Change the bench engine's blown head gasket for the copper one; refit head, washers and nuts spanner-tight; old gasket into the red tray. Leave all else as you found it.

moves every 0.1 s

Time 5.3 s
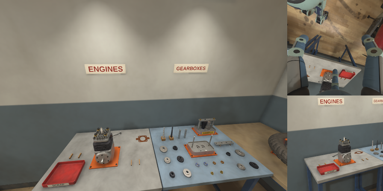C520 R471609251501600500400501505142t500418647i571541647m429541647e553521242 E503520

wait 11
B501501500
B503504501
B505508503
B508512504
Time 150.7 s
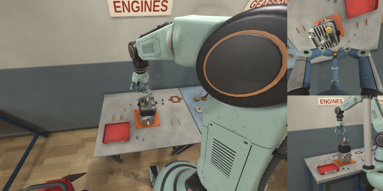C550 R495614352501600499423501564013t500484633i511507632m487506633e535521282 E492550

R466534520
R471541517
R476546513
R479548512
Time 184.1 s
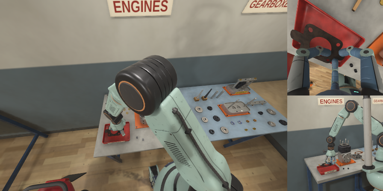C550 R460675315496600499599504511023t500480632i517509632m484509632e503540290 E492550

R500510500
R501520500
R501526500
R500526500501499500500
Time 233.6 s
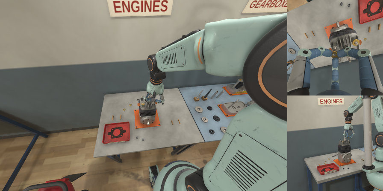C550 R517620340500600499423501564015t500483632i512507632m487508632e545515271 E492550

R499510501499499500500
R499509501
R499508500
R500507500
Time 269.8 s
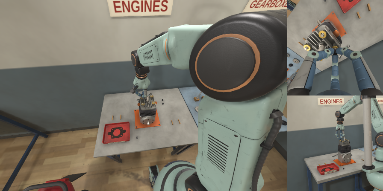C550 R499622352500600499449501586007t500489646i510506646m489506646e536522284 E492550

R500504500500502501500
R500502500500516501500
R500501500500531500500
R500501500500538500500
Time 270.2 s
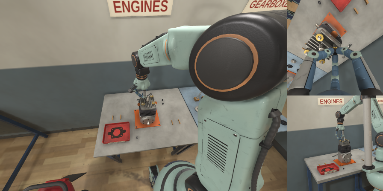C550 R499623352500600499470501596007t500488646i510506646m490506646e536522284 E492550

R500501500500537500500
R500501500500524500500
hold
hold
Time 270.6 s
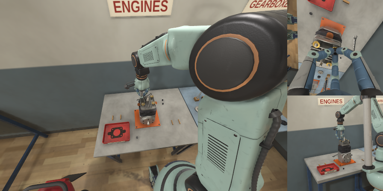C550 R499623352500600499506501600007t500488646i510506646m490506646e536522284 E492550

hold
Rt500495499i504502500m496502500
hold
Rt500495499
R500500500t500495500i503502499m497502499
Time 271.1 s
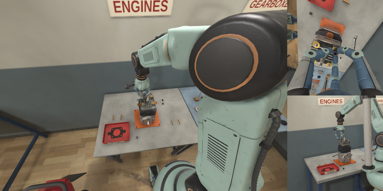C550 R499623352500600499505501600015t500484645i513507646m486508646e536522284 E492550

Rt500497501i504503500m496502500
Ri503502501m497502501
Rt500500501
Rm500500501
Rt500500501
hold
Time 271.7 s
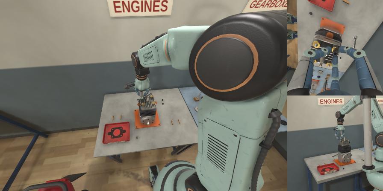C550 R499623352500600499505501600023t500481647i517510647m483509647e536522284 E492550

hold
hold
R501500508
R500499514
R491500508
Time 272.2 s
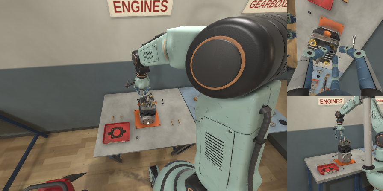C550 R498623355500600499505501600026t500476648i517510647m484509647e535523286 E492550

R484500498t500505498
R491501486t500510496
R504501478t500505498
R514499482t500499500
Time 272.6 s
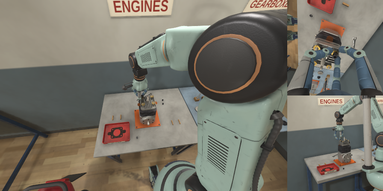C550 R497623349500600500505500600024t500484645i517510647m484519648e535521283 E492550

R519500491m498491499
R518500508m501495499
R513500521t500499501
R501501521t500499501i493504498
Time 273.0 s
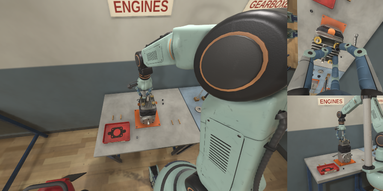C550 R503623353499600499505501600025t500481646i521509648m483510647e538521283 E492550

R488501515i493502498
R478500504i498499499
R475500495t500503499
R487501486t500507497
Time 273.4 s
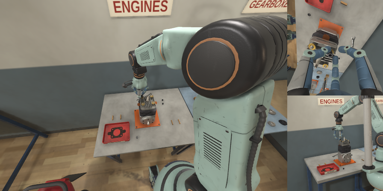C550 R495623353500600499505501600023t500480647i517509646m483511647e534523286 E492550

R504501478t500503499
R516499482m500497499
R519499492
R517500509
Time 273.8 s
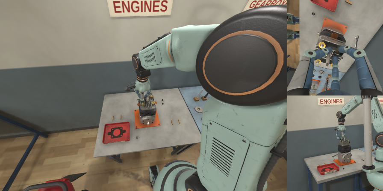C550 R500623348499600499505501600022t500482646i518508646m483511647e537520281 E492550

R512501521m500498500
R501501522i495504500
R488501515i494504499
R479500503
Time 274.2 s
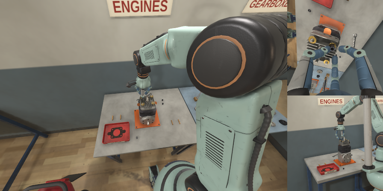C550 R499623355500600498505502600026t500476648i518508647m483509647e535523286 E492550

R476500496i500499500
R487500486
R503500478
R515499482m500497499
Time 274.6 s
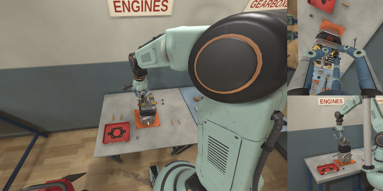C550 R497623349500600499505501600026t500482647i518507647m481517648e535521283 E492550

R519500492
R517500509
R513501521
R501501521
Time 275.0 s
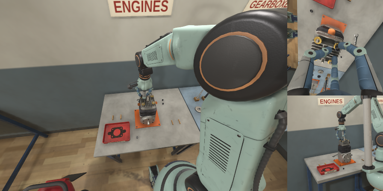C550 R503623353499600499505501600026t500482646i524505648m482508646e538521284 E492550

R488501515i494504499
R479500504
R475500496i500499500
R486500486
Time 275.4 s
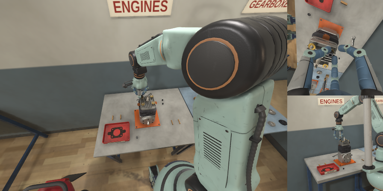C550 R495623354500600499505501600024t500481647i520506647m482508646e534523287 E492550

R504500478t500502499
R516500482m501496499
R518500492
R516500509m501495499
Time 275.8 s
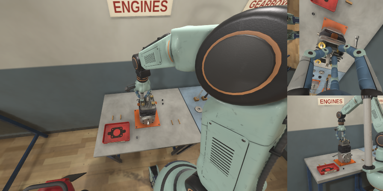C550 R500623348499600499505501600023t500482646i520506647m482508646e537520282 E492550

R513500521
R501501521i497503500
R488501515i494505500
R479500504
